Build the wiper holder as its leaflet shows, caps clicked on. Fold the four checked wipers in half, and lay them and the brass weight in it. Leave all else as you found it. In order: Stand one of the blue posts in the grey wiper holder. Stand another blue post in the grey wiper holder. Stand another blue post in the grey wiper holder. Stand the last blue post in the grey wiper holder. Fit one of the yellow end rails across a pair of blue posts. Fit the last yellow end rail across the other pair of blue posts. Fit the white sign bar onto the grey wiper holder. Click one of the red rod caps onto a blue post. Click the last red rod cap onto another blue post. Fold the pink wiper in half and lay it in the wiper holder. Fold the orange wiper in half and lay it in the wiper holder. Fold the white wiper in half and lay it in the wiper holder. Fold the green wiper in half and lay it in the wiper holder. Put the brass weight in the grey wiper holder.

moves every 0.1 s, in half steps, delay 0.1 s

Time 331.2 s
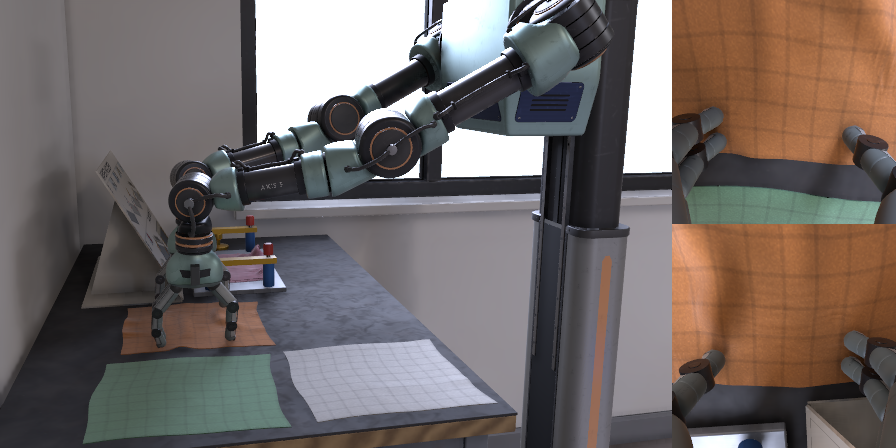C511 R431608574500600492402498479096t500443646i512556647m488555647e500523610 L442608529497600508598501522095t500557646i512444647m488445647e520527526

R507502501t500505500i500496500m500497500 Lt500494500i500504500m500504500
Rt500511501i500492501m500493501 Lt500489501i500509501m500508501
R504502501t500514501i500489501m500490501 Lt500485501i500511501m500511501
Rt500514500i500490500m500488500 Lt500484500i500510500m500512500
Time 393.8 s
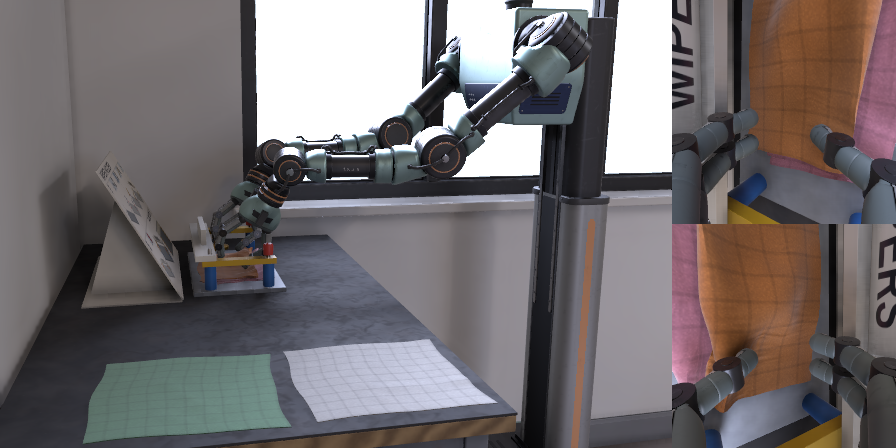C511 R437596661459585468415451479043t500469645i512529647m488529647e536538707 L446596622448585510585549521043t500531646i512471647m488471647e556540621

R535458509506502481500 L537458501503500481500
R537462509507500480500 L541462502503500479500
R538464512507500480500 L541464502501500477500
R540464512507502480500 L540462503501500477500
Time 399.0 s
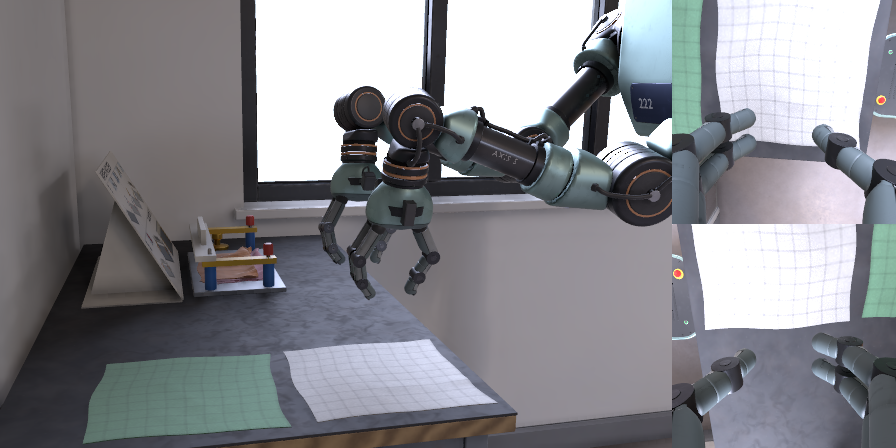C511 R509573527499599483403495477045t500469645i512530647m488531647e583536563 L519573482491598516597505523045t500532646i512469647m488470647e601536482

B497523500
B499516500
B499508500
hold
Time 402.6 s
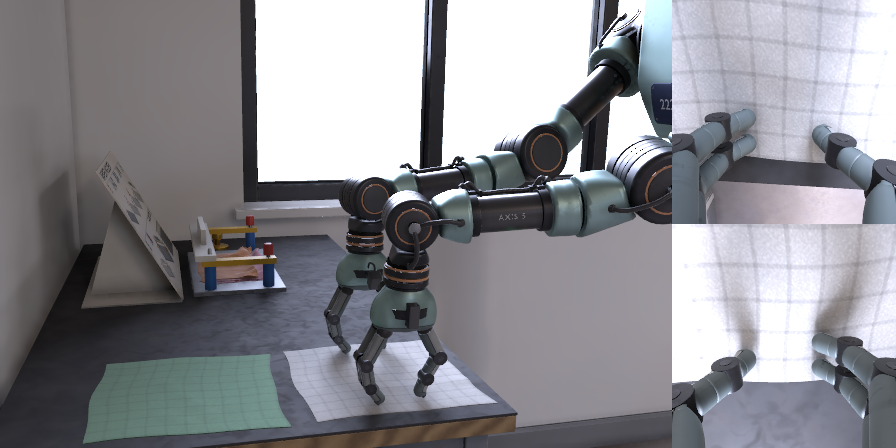C511 R511607521499600495403498477045t500469645i512530647m488531647e584534554 L521607475496600503597503523045t500532646i512469647m488470647e602534474

R504498501 L504498501
R504500501 L503500500
R503502500 L503502500
R503502500 L503502500
R501502501 L503502500
L503502500
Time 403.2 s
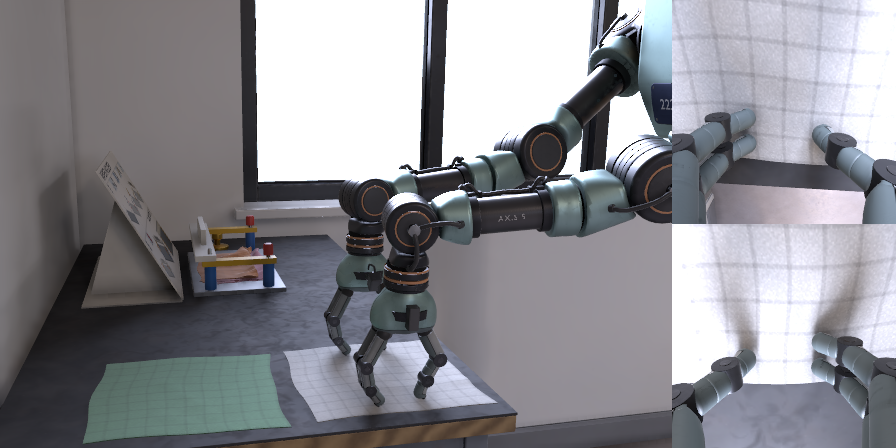C511 R511608521499600496403498477045t500469645i512530647m488530647e584534554 L521608475496600503597503523045t500532646i512469647m488470647e602534474

R504502501
hold
L503502500
Rm500501500
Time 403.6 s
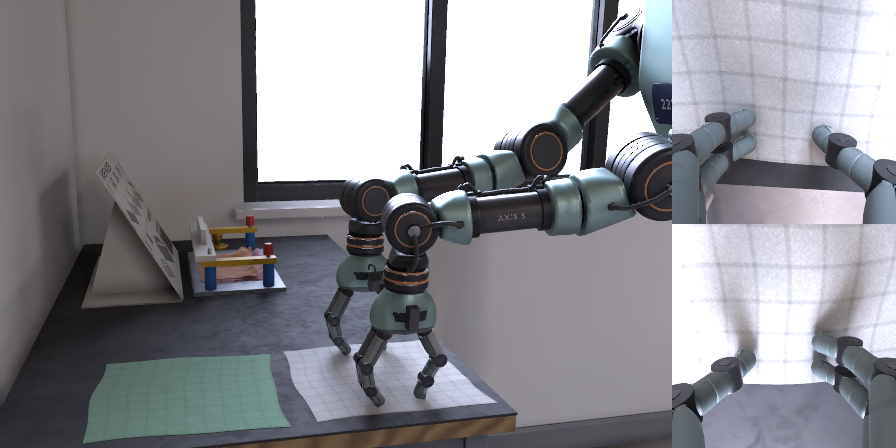C511 R511608521499600495403498477045t500468645i512530647m488530646e584533554 L521608475497600503597502523045t500532645i512469647m488470647e602533473

Rt500500501 L503504500500500500500
hold
hold
hold
hold
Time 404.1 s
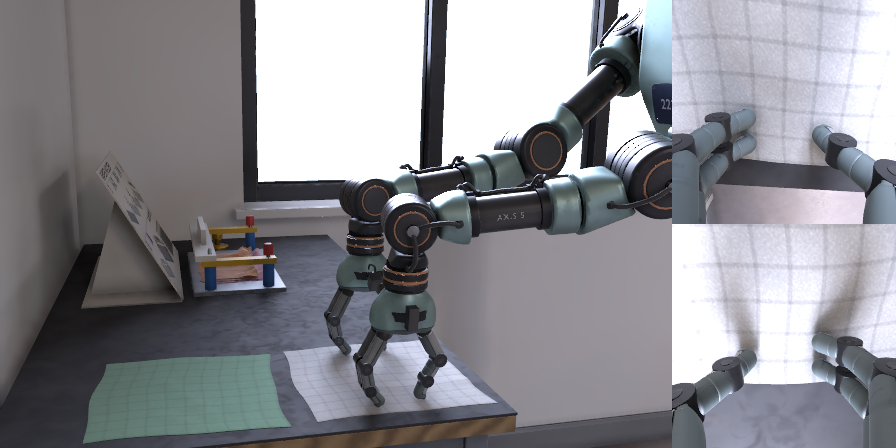C511 R511608521499600496403498477044t500469646i512530647m488531646e584533554 L521608475497600503597502523045t500532645i512469647m488470646e601532473

Rt500499500 L503502500500500500500
R501502501501500499500 L503500500
Rm500501501 Lt500499500
L504502501500500500500
R504500501
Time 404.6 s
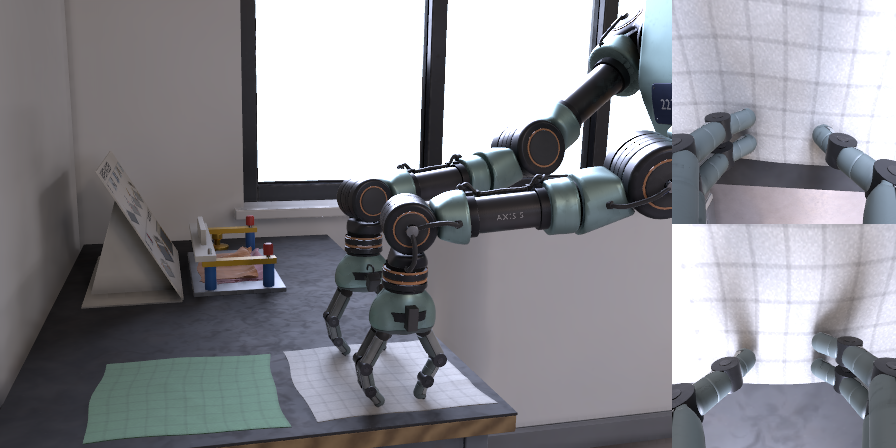C511 R510608521500600496403499477045t500468646i512530647m488530646e583532554 L521608475497600503597502523045t500532645i512469647m488470646e601532473

Rt500504500i500496500m500497501 Lt500496500i500505500m500504500
Rt500505500i500495500m500495500 L503500500t500495500
R504502501t500505500i500495500m500495500 Li500505500m500505500
Rt500505500i500495500m500494500 Lt500495500i500505500m500505500
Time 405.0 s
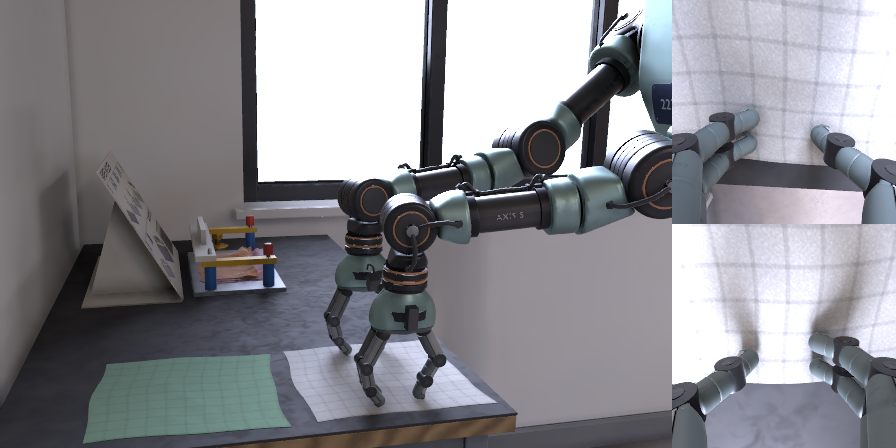C511 R510608521499600496403498477039t500471646i512527647m488528647e583532554 L521608475497600503597502523040t500529646i512473647m488471647e601532473

Rt500505500i500495500 Lt500495500i500505500m500505500
Rt500506500i500495500m500494500 Lt500495500i500505500m500505500
Rt500506500i500495500m500493499 Lt500495500i500505500m500506500
Rt500506500i500495500m500498499 Lt500494500i500505500
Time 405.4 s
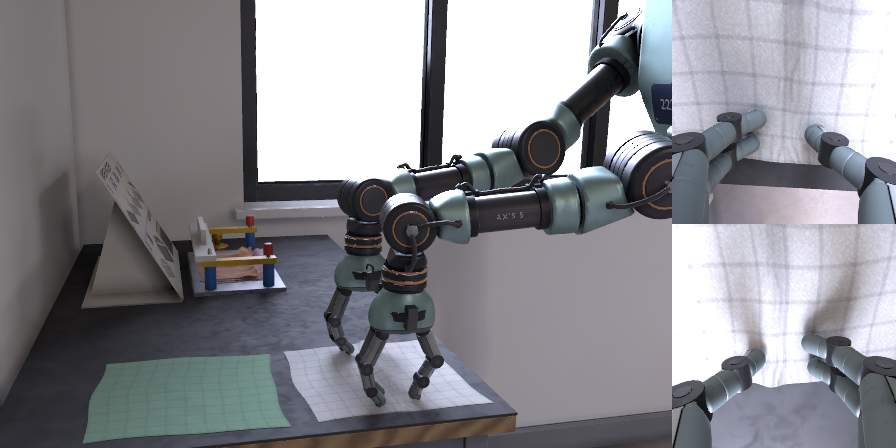C511 R510607521499600496403498477030t500477646i512521647m488527647e583532554 L521608475497600503597502523032t500525646i512479647m488472647e601532473

Rt500506500i500495500 L507502501t500495500i500505500m500506500
Rt500506500i500495500 Lt500494500i500505500m500507500
Rt500506500i500495500m500499500 Lt500494500i500506500m500502499
Rt500501499i500495500 Lt500494500i500506500
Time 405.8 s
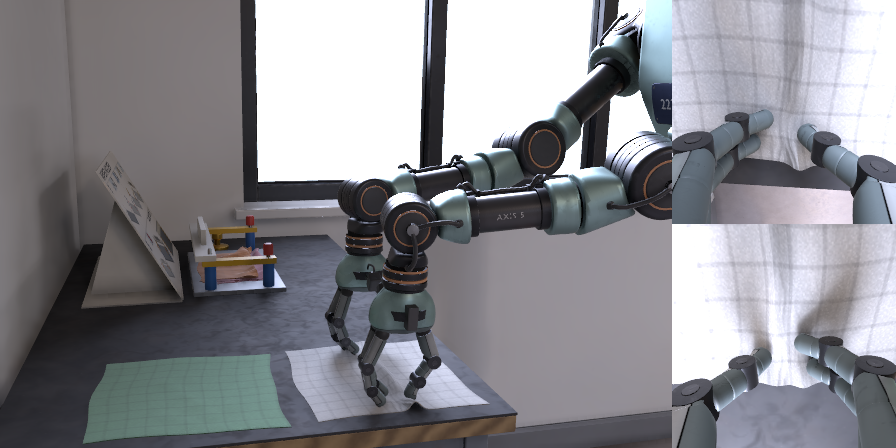C511 R511608521500600496403499477022t500482646i512516647m488526647e583532554 L521608475496600503597503523023t500519646i512484647m488473648e601533473

R501502501i500495500 Lt500494500i500506500
R501500501i500495500 Lt500494500i500506500
Ri500495500 Lt500499500i500506500
R503502500i500495500 L501502499i500506500
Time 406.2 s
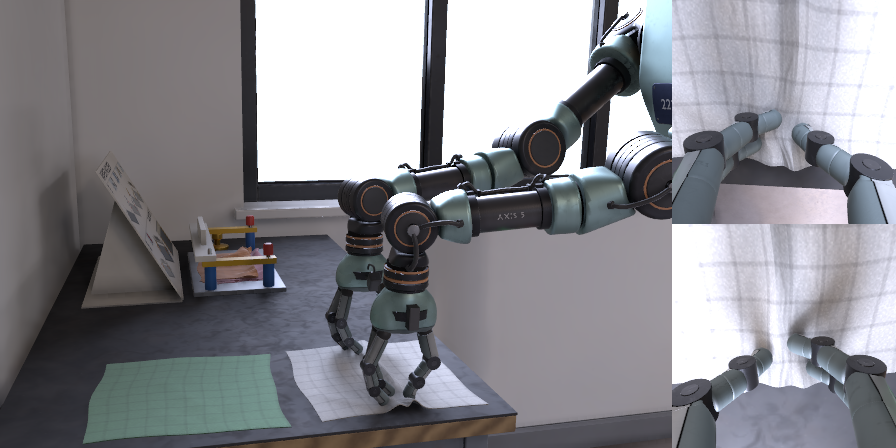C511 R511608521500600496403499477019t500482645i512510647m488526647e583532554 L522608475498600503597502523015t500515647i512491647m488474647e601532473

Ri500494500 L501500499t500500499i500506500
Ri500494500 Li500506499
Ri500494500 Lt500491497i500505497m500505499
Rt500506498i500496498m500495499 L503500500t500479491i500513492m500514496
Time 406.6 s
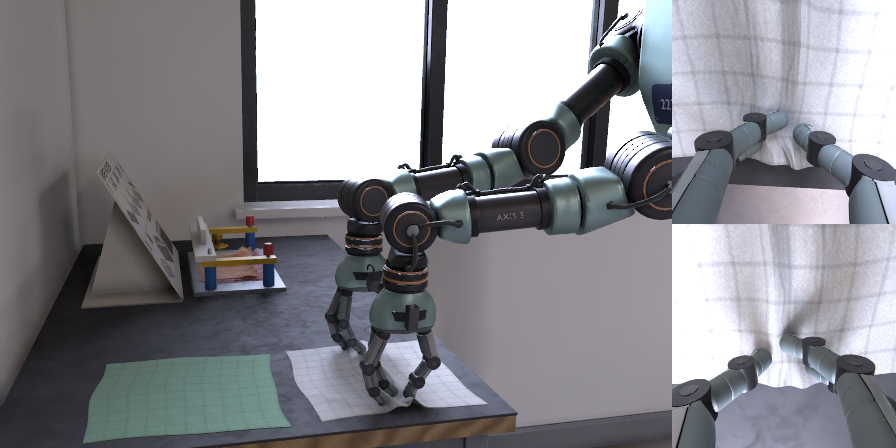C511 R510608521500600496403499477016t500481645i512504647m488525647e583532554 L521608475497600503597502523013t500516646i512496647m488475647e601533473

Rt500518493i500487493m500486496 Lt500470483i500521487m500522492
Rt500529485i500479487m500477492 L503500500t500473483i500520488m500522491
Rt500528485i500479487m500476491 Lt500479486i500521488m500515494
R504500504i500479487 Lt500482488i500519489
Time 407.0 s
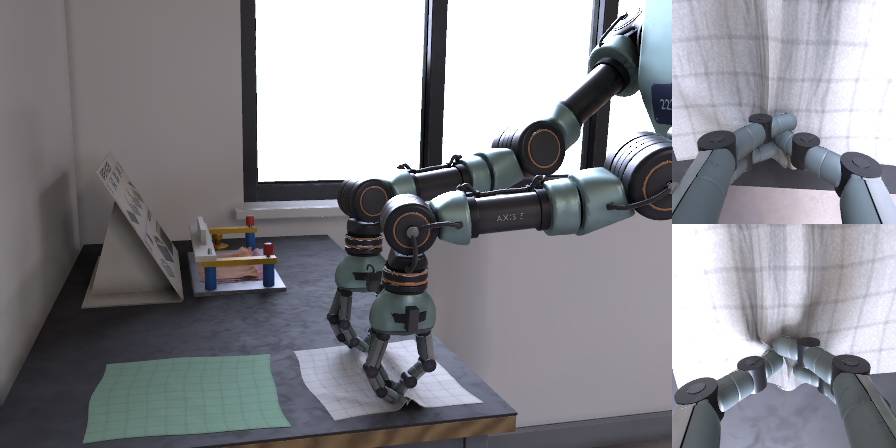C511 R510608521500600496403499477000t500492642i512500645m488511642e583532553 L521608475497600503597502523000t500500640i512502643m488489642e601533473

Rt500523486i500478487 L503500500t500482488
Lt500481488i500519489
L503500500m500513495
R504502504
L503502500i500519489
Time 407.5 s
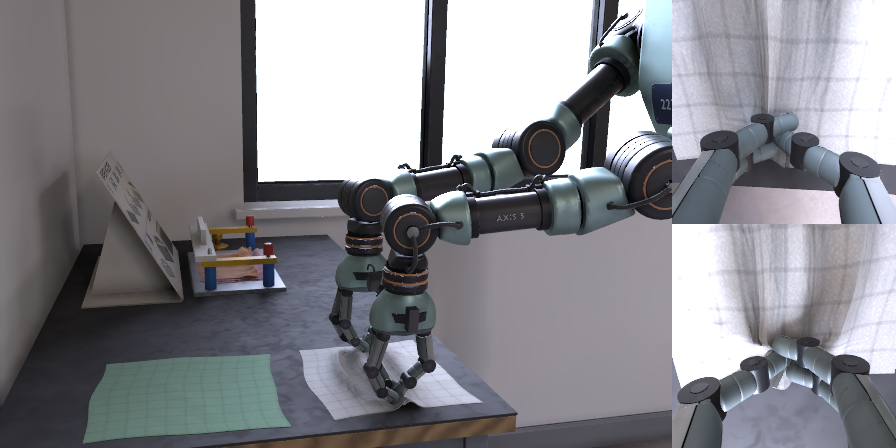C511 R511608521500600496403499477000t500493642i512500645m488509642e583532553 L521608475497600503597502523000t500500640i512503644m488489643e601532473

Lt500480487
Li500519489
Lm500513495
R502502504 L503500500i500520488m500514494
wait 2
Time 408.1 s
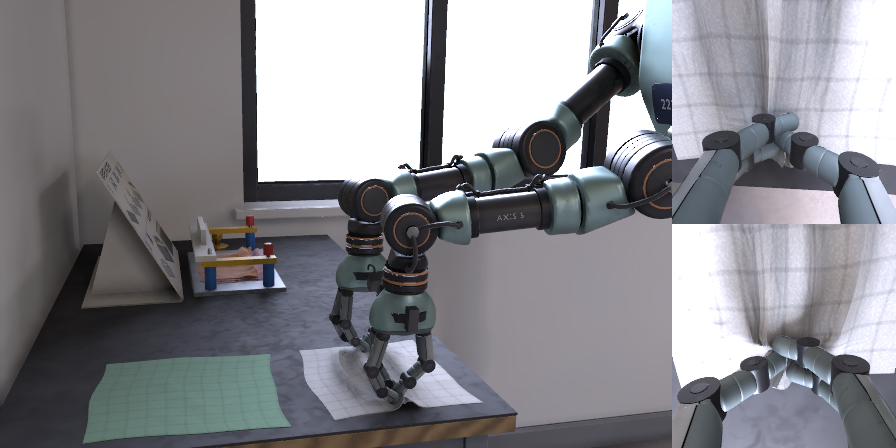C511 R511608521500600496403499477000t500493642i512500645m488509642e583532553 L521608475497600503597502523000t500500641i512504644m488489643e601532473

Ri500478487 Lt500479486
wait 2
R504498504m500488495 L503496500
R504492504 L503490500
R503484503i500478487 L504484501
R501478501m500489496 L504476501
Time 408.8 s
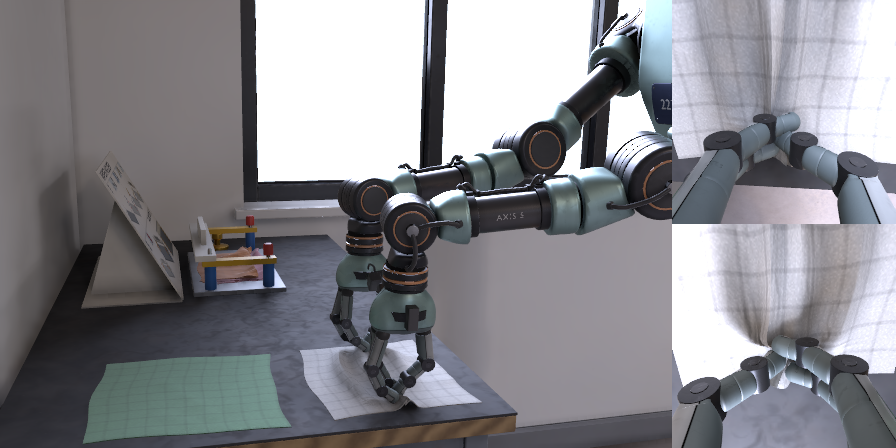C511 R511607521500600496403499477000t500493642i512498645m488508641e583533553 L521608475497600503597502523000t500500641i512504644m488489643e601533473

R503474503t500522487 L503472500
R504474501t500516491i500485491m500492497 L504474501m500514494
R503478500 L504478501
R503484500t500516490m500491496 L503484500
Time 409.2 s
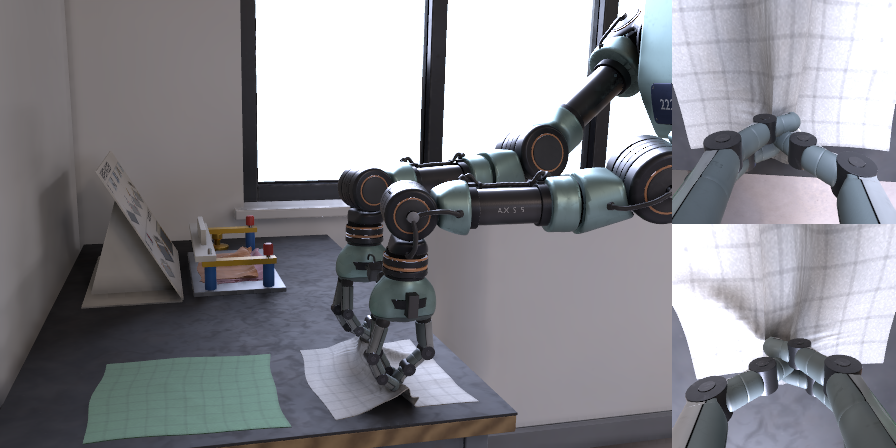C511 R511603521500600496403499477000t500501639i512493642m488504641e585534553 L521603475497600503597502523000t500499641i512504644m488490643e602534474

R503490500t500517489i500484490m500490495 L501490501
hold
L503496500m500514493
Rm500489495
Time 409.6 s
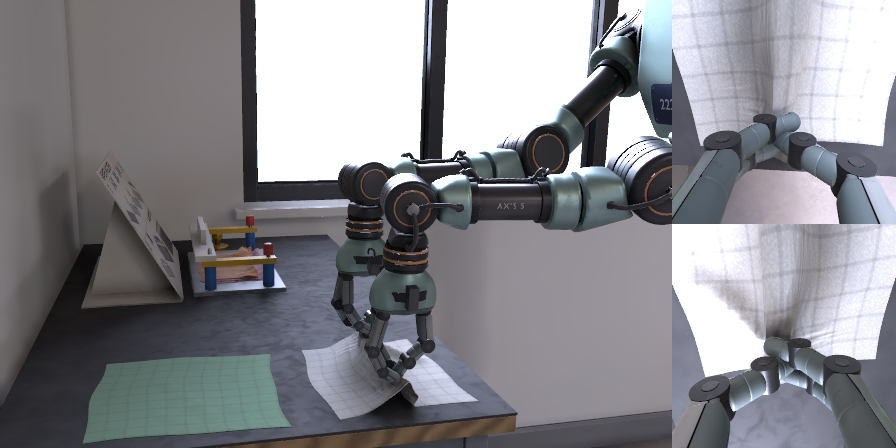C511 R511601521500600496403499477000t500501640i512493643m488504641e585534553 L521601476497600503597502523000t500499641i512504644m488490643e603534475

hold
hold
hold
Rt500516489 Lt500484489i500516490m500509496
Rm500490495
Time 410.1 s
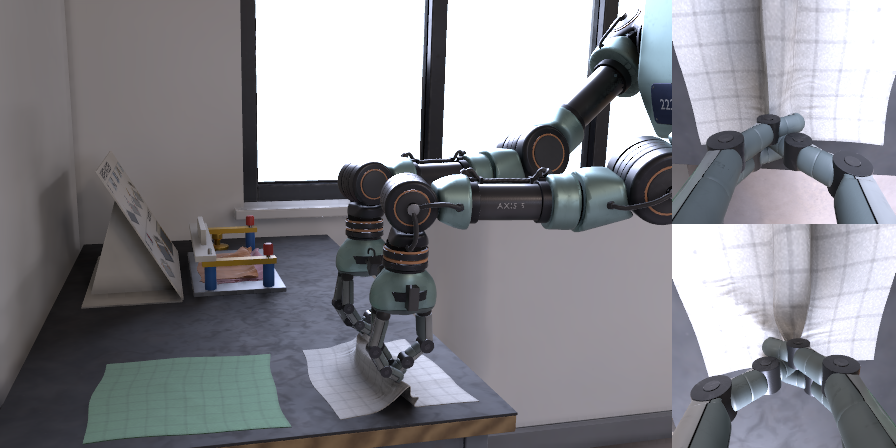C511 R511601521500600496403499477000t500503639i512492642m488503641e585534553 L521601475497600503597502523000t500495639i512507642m488495641e603534475

hold
Lt500484489
R503488500497500500500t500516489i500489491 L503488500501500501500m500510495
R501482501 L503482500
L503484500m500511495
Rt500513491i500491493m500492496 Lt500484488
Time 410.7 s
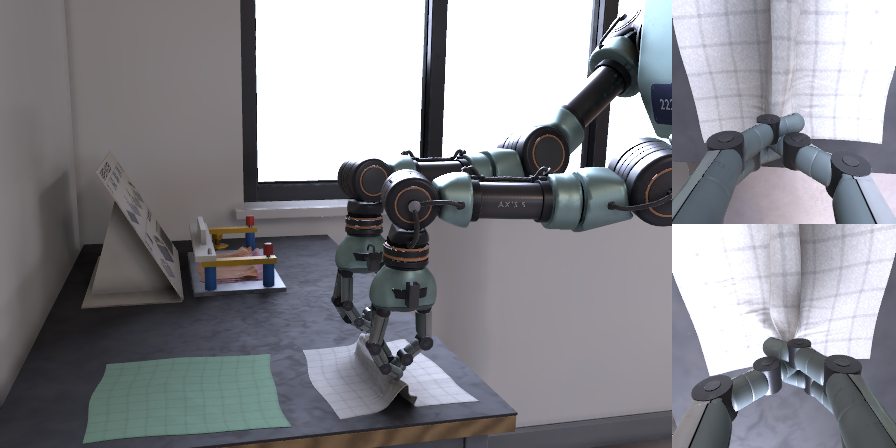C511 R511600521500600495403499477000t500503639i512493642m488503641e585535553 L521599475497600504597502523000t500494639i512507642m488495642e603535475

Rt500507495i500495497m500497499
Rt500502499i500499500m500501501
Rt500496502i500503503m500506503 Li500512491
Rt500490504i500508505m500510504
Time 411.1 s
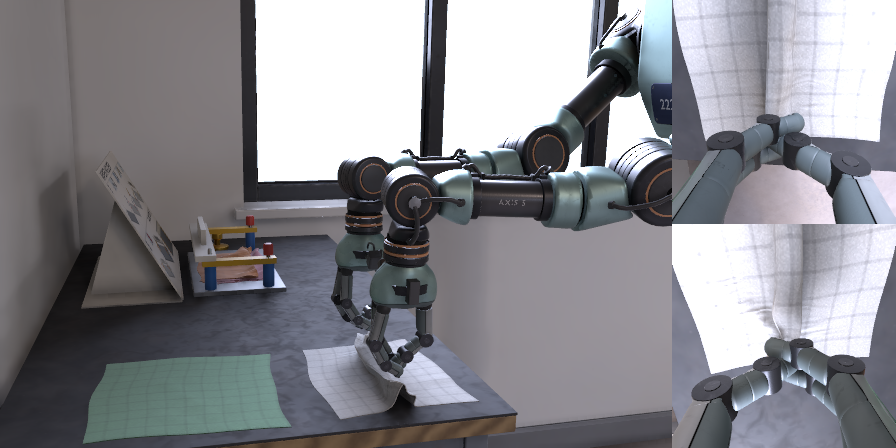C511 R511599521500600495403499477000t500503639i512494642m488505642e585534553 L521599475497600504597502523000t500494639i512507642m488495642e603535475

Rt500490504i500509505m500510504 Lt500485490i500511492m500510496
Rt500488504i500513505m500511503 Lt500491493i500506495m500506497
Rt500481504i500522506m500511502 Lt500510501i500489502m500493502
Rt500472504i500531505m500513501 Lt500526505i500474505m500480505
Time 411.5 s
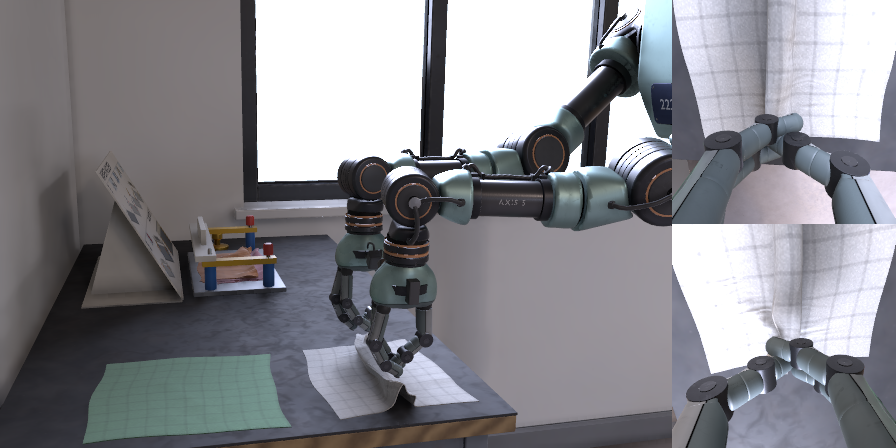C511 R511599521500600495403499477000t500499640i512495643m488514646e585534553 L521599475497600504597502523000t500493639i512506642m488494642e603535475

Rt500470504i500530505m500512500 Lt500532506i500468506m500477505
Rt500481502i500524502 Lt500531507
Lt500523504i500475505
Ri500506500m500501500 Li500490500
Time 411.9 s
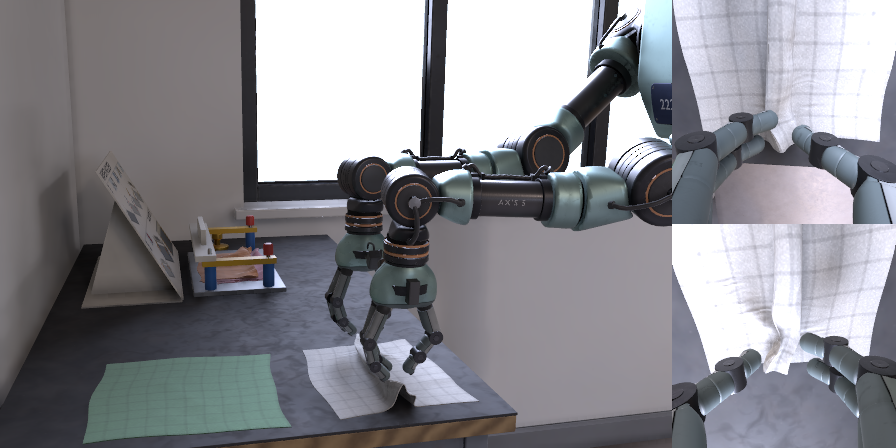C511 R511599521500600495403499477037t500471644i512523648m488527647e585535553 L521599475497600504597502523026t500520644i512481647m488474647e603535475

Rt500500501 Lm500499500
Lt500501500
Rt500501500i500500499
Rt500501500i500499499 Lt500499501
hold
L503498500i500501500m500501500
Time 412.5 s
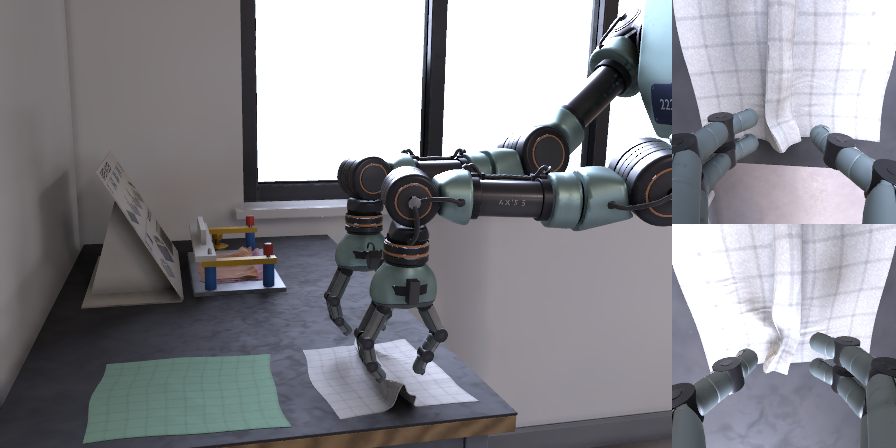C511 R511599521500600495403499477041t500470645i512528647m488529647e585535553 L521599475497600504597502523041t500529645i512471647m488471647e603535475

Rt500501501 Lm500501499
L503500500
R504500501
hold
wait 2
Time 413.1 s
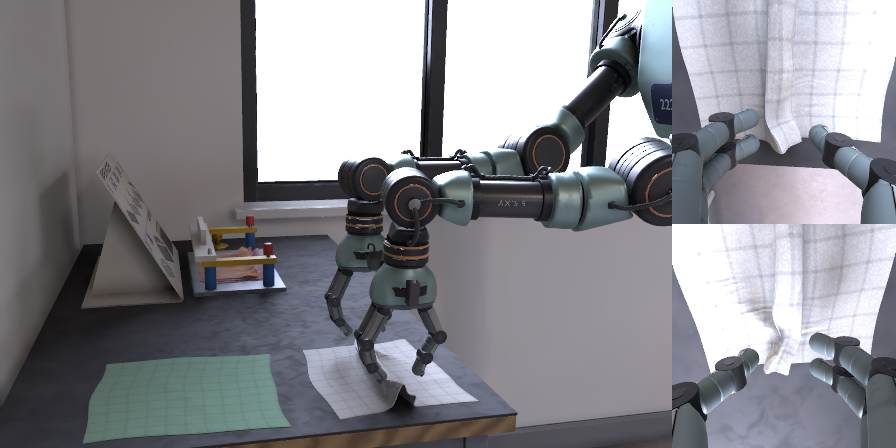C511 R511600521500600495403499477040t500471646i512528647m488529647e585535553 L521599475497600504597502523040t500529645i512472647m488472646e603535475

L503500500
hold
R503498500
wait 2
L504498501
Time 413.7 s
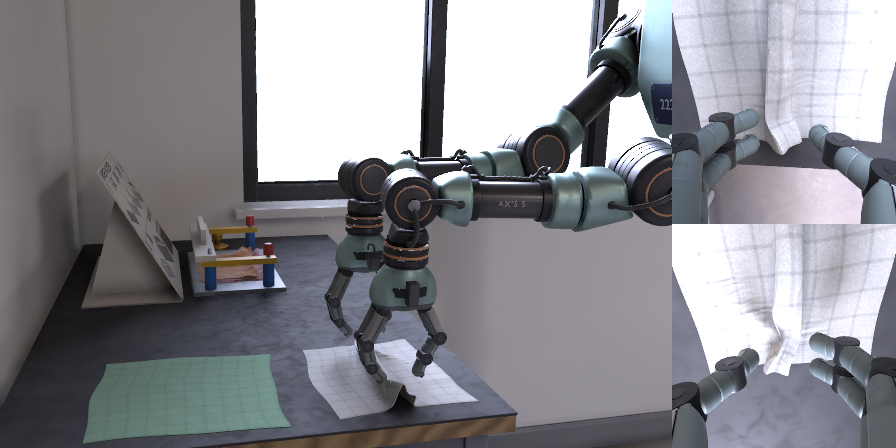C511 R511600521500600495403499477040t500471646i512528647m488529647e585535553 L521600475497600504597502523040t500529645i512472647m488472646e603535474

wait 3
R503504500 L501502501
R501510499 L500508503
R503516497 L500514503
R502518494 L499520504
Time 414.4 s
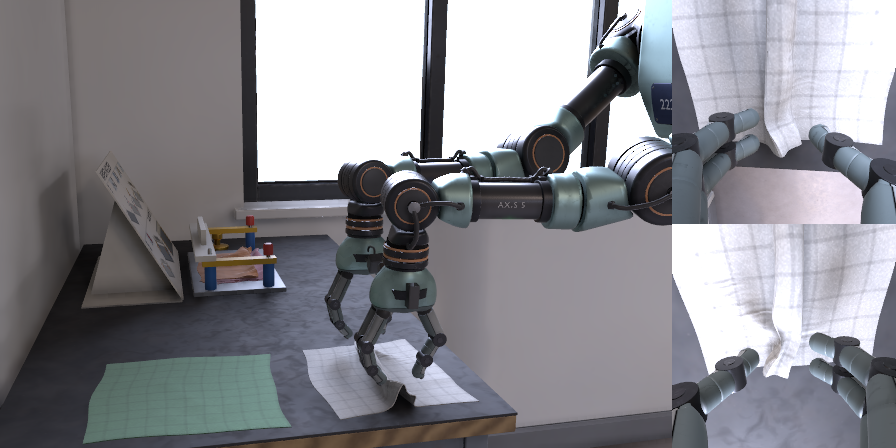C511 R511601520500600495403499477040t500471646i512528647m488529647e585534553 L521601476497600504597502523040t500529645i512472647m488472646e603534474

R504522493499502501500 L499522504500502500500
R502520494 L499522504
R504518496 L499516504
R503510497 L502512504501500501500
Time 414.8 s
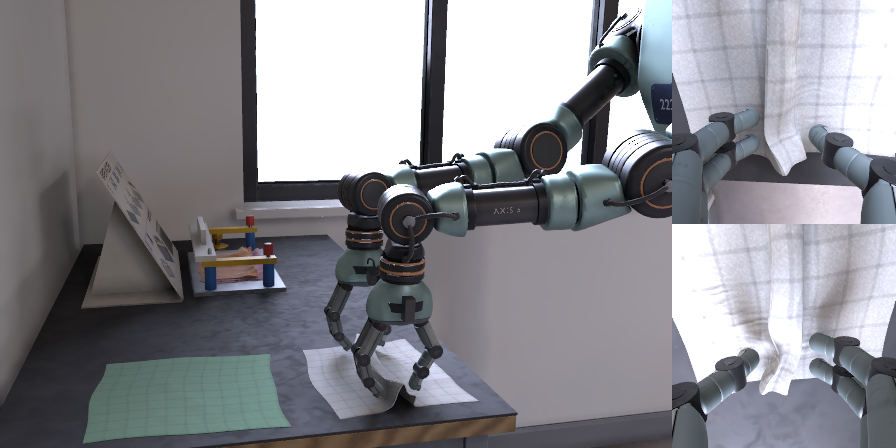C511 R511606519500600494402498478040t500471646i512528647m488529647e584533553 L520606476497600504598502522040t500529645i512472647m488472646e600532474

hold
R503500500
hold
hold
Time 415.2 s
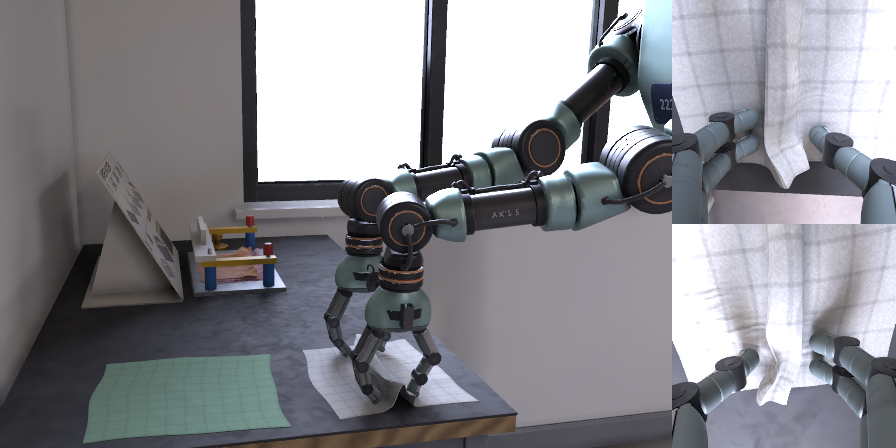C511 R510608519499600494402498478040t500471646i512528647m488528647e583532553 L520607477497600505598502522040t500529645i512472647m488472646e600531473

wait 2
Rt500506500i500494500m500494500 Lt500495500i500506500m500504500
R504496501
Rt500506500 Lt500495500i500506500m500504500
Rt500506500i500494500m500494500 Lt500495500i500506499m500504500
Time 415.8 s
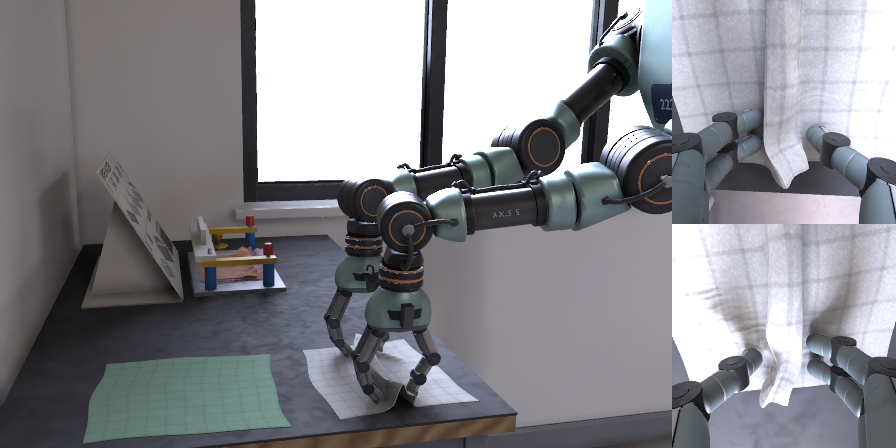C511 R510607519499600494402498478033t500475646i512525647m488525647e583532553 L520607477497600505598502522033t500526645i512476647m488475646e600531473

Rt500506500i500494500m500494500 Lt500495500i500506500m500504500
Rt500506500i500494500m500494500 Lt500495500i500506500m500504500
Rt500506500i500494500m500494500 Lt500495500i500505500m500504500
Rt500506500i500494500m500494500 Lt500495500i500506500m500504500
